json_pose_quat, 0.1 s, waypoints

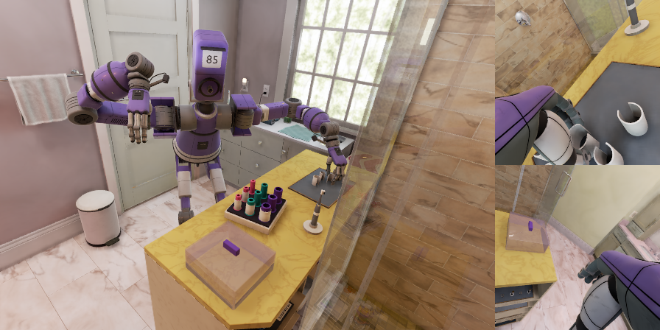R 419 -251 289, 0 0 -100, 99 -14 0, 96, tips 15 -12 123, 21 106 124, 4 106 125, -13 107 122. L 422 550 41, 0 0 -100, -99 -13 0, 33, tips 15 -24 124, 24 -71 125, 6 -72 125, -10 -40 64. Base. Camera 1283 -199 621, -83 31 -47, 30 95 8
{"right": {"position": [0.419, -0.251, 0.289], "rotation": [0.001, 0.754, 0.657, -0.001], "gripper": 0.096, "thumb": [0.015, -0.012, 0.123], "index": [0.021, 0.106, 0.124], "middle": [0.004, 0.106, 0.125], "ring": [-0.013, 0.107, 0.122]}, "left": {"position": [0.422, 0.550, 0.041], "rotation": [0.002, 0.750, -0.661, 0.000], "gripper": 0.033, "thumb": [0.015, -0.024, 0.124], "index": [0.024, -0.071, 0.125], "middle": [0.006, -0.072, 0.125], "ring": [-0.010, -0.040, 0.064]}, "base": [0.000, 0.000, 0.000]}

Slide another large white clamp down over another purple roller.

{"right": {"position": [0.420, -0.250, 0.289], "rotation": [0.000, 0.754, 0.657, -0.001]}, "left": {"position": [0.422, 0.550, 0.042], "rotation": [0.002, 0.753, -0.658, -0.001], "gripper": 0.018, "thumb": [0.016, -0.038, 0.121], "index": [0.023, -0.063, 0.124], "middle": [0.006, -0.064, 0.123], "ring": [-0.010, -0.040, 0.061]}, "base": [0.000, 0.000, -0.001]}
